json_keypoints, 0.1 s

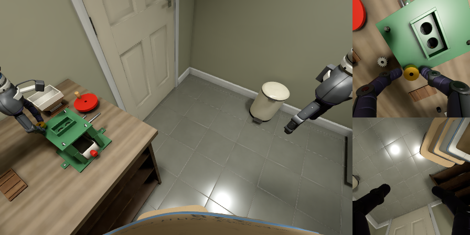R 271 -335 256, 0 0 -100, -35 94 0, 69, tips 0 -43 146, 0 42 147. L 417 370 161, 0 0 -100, -91 -42 0, 29, tips 0 23 146, 0 -23 146. Base. Camera 90 -9 570, 59 -7 -80, -13 -99 0
{"right": {"points": [270.6, -334.7, 376.2, 286.0, -376.6, 256.4, 255.1, -293.4, 256.1], "thumb": [0.0, -42.9, 145.8], "index": [0.0, 42.4, 146.8]}, "left": {"points": [417.7, 370.2, 280.5, 394.8, 360.1, 160.6, 439.8, 380.8, 160.5], "thumb": [0.0, 23.3, 146.0], "index": [0.0, -22.8, 146.3]}, "base": [0.0, 0.0, 0.000]}

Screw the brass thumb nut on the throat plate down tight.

{"right": {"points": [270.5, -334.7, 376.2, 285.8, -376.5, 256.3, 255.0, -293.5, 256.1], "index": [0.0, 42.1, 146.8]}, "left": {"points": [417.3, 370.3, 280.7, 395.0, 360.0, 160.7, 439.8, 380.5, 160.8], "thumb": [0.0, 22.8, 145.9], "index": [0.0, -22.9, 146.2]}}
